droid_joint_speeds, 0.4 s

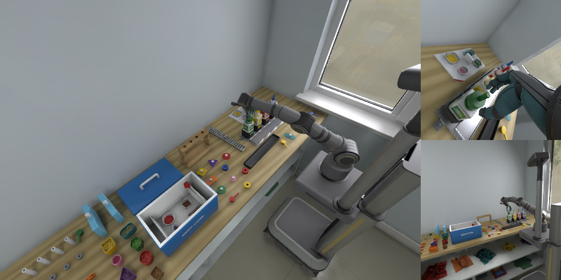R joints -29 53 -34 47 -10 83 90, 607 36 192, 0 0 -100, 17 -99 0, 39, tips 8 13 104, 21 65 106, 6 66 106. Torso joints 582. Base. Camera 30 867 1059, 52 -44 -74, -70 -71 -6

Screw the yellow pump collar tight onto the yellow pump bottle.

[-0.67, -0.53, -0.01, 0.95, -0.26, -0.38, 0.15, 0.41, 0.007, 0.005, 0.000, -0.002, -0.003, 0.000, 0.000, 0.000, 0.000, 0.000, 0.000, 0.000, 0.000]
